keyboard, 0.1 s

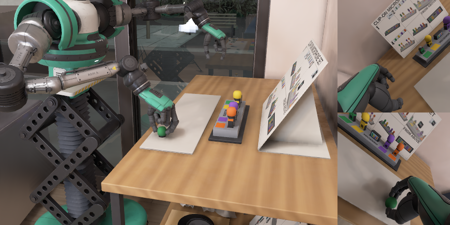R -24 420 1009, 0 100 1, 96 0 -28, 26, tips 15 24 125, 24 64 125, 6 65 125, -10 41 66, -21 39 60. L 190 286 1457, 0 100 0, -90 0 44, 28, tips 15 -17 124, 15 -77 125, 7 -43 74, -10 -40 66, -22 -39 60. Base. Camera 1312, 0 34 94, 100 1 0

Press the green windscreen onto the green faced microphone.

R> d2 r7 w2 x3 index 0 -1 0 L> x1
